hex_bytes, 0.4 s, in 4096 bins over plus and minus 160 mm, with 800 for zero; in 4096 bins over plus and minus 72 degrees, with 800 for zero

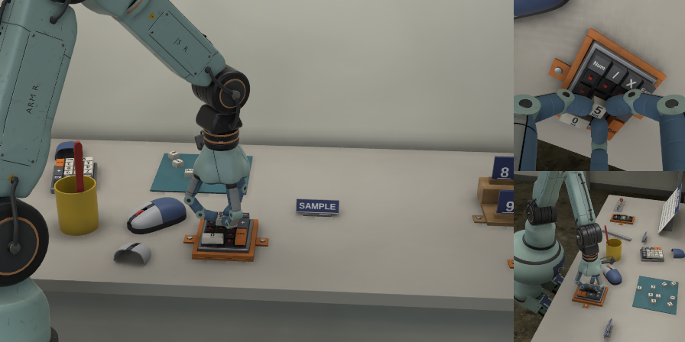R -59 750 1299, 0 100 0, 100 0 -7, 16, tips 0 -17 132, 14 8 133, -14 8 132. Base. Camera 1592, 0 45 89, 100 0 0

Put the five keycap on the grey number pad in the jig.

8017F784B800800800E54800800800800800800800800800800800800
